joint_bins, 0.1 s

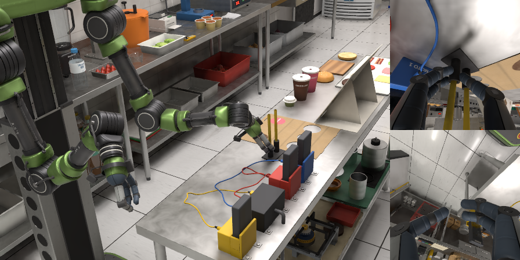R joints -10 8 128 -38 -96 -128, 539 -219 221, 31 0 -95, -55 82 -18, 20, tips 0 -19 129, 12 18 131, -12 18 131. L joints 17 15 87 -49 -89 -59, 590 493 59, 43 36 -83, -63 77 0, 11, tips 0 15 145, 12 -11 146, -12 -15 147. Torso joints 705. Base. Camera 1276 -904 965, -53 71 -47, 82 56 -7

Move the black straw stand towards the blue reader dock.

128 128 128 128 128 128 41 128 128 128 128 128 128 128 128 128 128 128 126 128 129 129 0 128 128 128 128 128 128 128 128 128 128 128 128 128
